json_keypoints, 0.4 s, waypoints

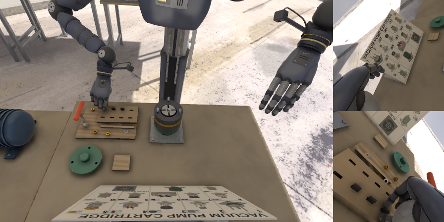R 384 -215 877, 11 -15 -98, 97 25 7, 5, tips 15 32 125, 15 61 126, 6 44 74, -10 40 66, -21 39 59. L 420 370 1150, 0 0 -100, -91 42 0, 96, tips 15 26 114, 21 -121 115, 4 -121 116, -12 -122 112, -28 -117 93. Base. Camera 864 145 1490, -65 -11 -75, -23 97 6
{"right": {"points": [370.3, -196.8, 994.5, 371.4, -217.8, 875.7, 395.9, -211.3, 877.5], "thumb": [14.9, 32.2, 124.6], "index": [15.3, 61.4, 125.8], "middle": [6.5, 43.9, 73.9], "ring": [-10.0, 40.4, 65.6], "little": [-21.5, 38.6, 59.1]}, "left": {"points": [419.9, 369.8, 1270.2, 367.9, 394.4, 1150.0, 473.1, 345.6, 1150.4], "thumb": [14.8, 26.3, 114.4], "index": [20.7, -120.8, 114.9], "middle": [3.6, -121.0, 116.1], "ring": [-12.2, -122.0, 112.1], "little": [-28.1, -116.8, 92.6]}, "base": [0.0, 0.0, 0.000]}

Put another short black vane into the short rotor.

{"right": {"points": [369.6, -197.1, 992.8, 373.2, -217.4, 874.1, 392.5, -212.4, 875.6], "thumb": [15.6, 38.0, 124.4], "index": [16.3, 55.4, 125.8], "middle": [6.4, 43.5, 73.5], "ring": [-10.1, 40.6, 65.1], "little": [-20.8, 38.7, 58.7]}, "left": {"points": [419.9, 370.0, 1270.1, 367.9, 394.5, 1149.9, 473.2, 345.8, 1150.4], "thumb": [14.7, 27.0, 114.7], "index": [20.6, -120.7, 115.0], "middle": [3.6, -121.0, 116.2], "ring": [-12.1, -122.0, 112.0], "little": [-28.5, -118.1, 91.8]}}
